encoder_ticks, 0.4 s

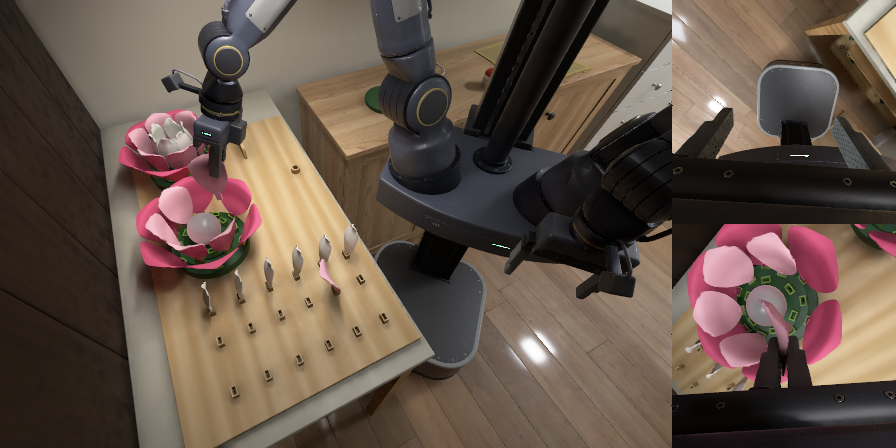R joints 40 1 -10 114 -11 32 31, 310 -517 210, 28 -17 -95, -94 -26 -23, 6. L joints -32 14 -2 127 -22 51 45, 301 101 203, 0 0 -100, 0 -100 0, 100. Torso joints 571. Base. Camera 666 -121 684, -55 -22 -80, -39 92 2
2498,2057,1933,3343,1925,2417,2403,6,1689,2211,2023,3496,1799,2626,2563,100,571,0,0,2048

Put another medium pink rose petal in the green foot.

2547,2158,1905,3358,1993,2248,2422,6,1689,2211,2023,3496,1799,2626,2563,100,571,0,0,2048
